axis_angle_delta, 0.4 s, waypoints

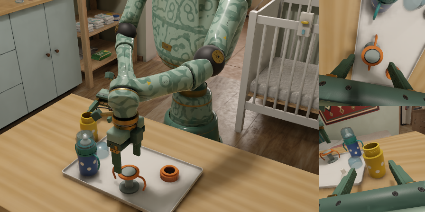R 483 54 66, 85 48 -20, 49 -87 0, 78. L 558 367 106, -1 0 -100, -93 -38 1, 80. Base. Camera 979 1089 763, -51 -70 -50, -81 59 1

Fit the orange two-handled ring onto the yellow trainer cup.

right position: 0.0 0.0 0.0
left position: 0.0 0.0 -1.2; rotation: 0.58 -0.78 0.21 0.6
base: 0.0 0.0 0.0
